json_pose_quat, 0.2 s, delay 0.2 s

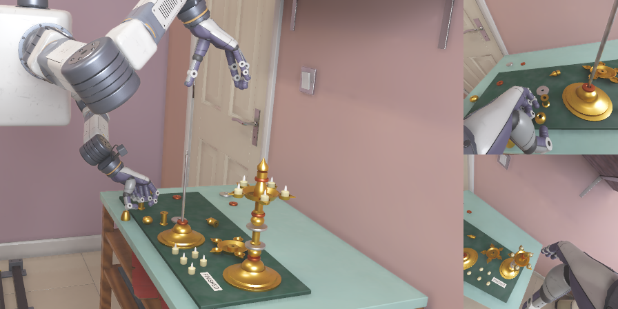R 392 -343 1294, 0 0 -100, 100 0 0, 96, tips 15 -12 123, 21 106 124, 4 106 125, -13 107 122, -28 104 102. L 362 49 863, 15 -41 -90, -94 -35 0, 23, tips 16 -20 106, 17 -73 108, 6 -43 75, -10 -40 66, -21 -39 59. Base. Camera -83 -1474 1440, 41 88 -24, 91 -40 8
{"right": {"position": [0.392, -0.343, 1.294], "rotation": [0.000, -0.707, -0.707, 0.000], "gripper": 0.096, "thumb": [0.015, -0.012, 0.123], "index": [0.021, 0.106, 0.124], "middle": [0.004, 0.106, 0.125], "ring": [-0.013, 0.107, 0.122], "little": [-0.028, 0.104, 0.102]}, "left": {"position": [0.362, 0.049, 0.863], "rotation": [0.128, 0.801, -0.555, 0.185], "gripper": 0.023, "thumb": [0.016, -0.020, 0.106], "index": [0.017, -0.073, 0.108], "middle": [0.006, -0.043, 0.075], "ring": [-0.010, -0.040, 0.066], "little": [-0.021, -0.039, 0.059]}, "base": [0.000, 0.000, 0.000]}

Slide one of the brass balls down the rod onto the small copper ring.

{"left": {"position": [0.380, 0.057, 0.831], "index": [0.016, -0.073, 0.108]}}
